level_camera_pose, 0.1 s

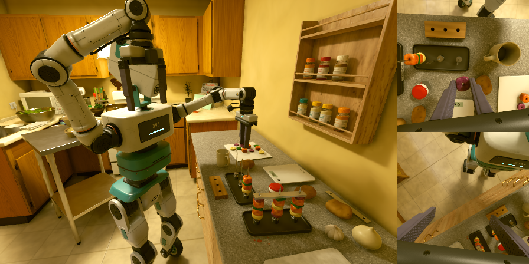R -165 103 587, 0 100 0, 54 0 84, 128. L 229 374 854, 0 100 1, -31 -1 95, 32. Base. Camera 1487, -1 33 94, 100 2 0
R459526397500600500554500584128 L557594463500600501469499595032 B500500500

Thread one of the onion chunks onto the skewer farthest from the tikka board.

L556594451500600500475500597029
